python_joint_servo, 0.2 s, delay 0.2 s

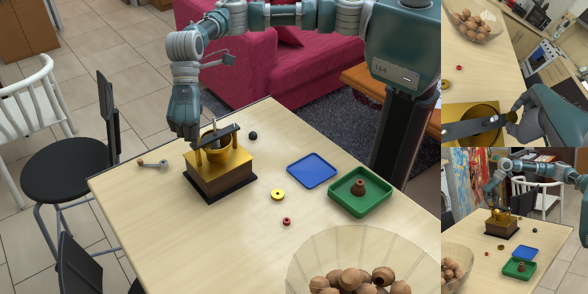R joints 86 52 -74 85 95 -67 -13, 623 -190 169, -2 0 -100, 71 71 -1, 8, tips 14 30 124, 16 63 125, 6 44 67, -10 40 59, -21 39 54. Torso joints 677. Camera 1013 424 796, -45 -59 -67, -76 65 -7
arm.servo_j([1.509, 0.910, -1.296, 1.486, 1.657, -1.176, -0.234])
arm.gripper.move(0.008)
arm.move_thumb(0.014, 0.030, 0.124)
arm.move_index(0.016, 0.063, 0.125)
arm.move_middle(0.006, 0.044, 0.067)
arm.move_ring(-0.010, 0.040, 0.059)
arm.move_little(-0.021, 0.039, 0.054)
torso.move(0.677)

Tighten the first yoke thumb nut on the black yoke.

arm.servo_j([1.573, 0.894, -1.398, 1.716, 1.116, -1.323, 0.872])
arm.gripper.move(0.000)
arm.move_thumb(0.016, 0.046, 0.119)
arm.move_index(0.017, 0.048, 0.119)
arm.move_middle(0.006, 0.044, 0.064)
arm.move_ring(-0.010, 0.041, 0.057)
arm.move_little(-0.021, 0.040, 0.052)
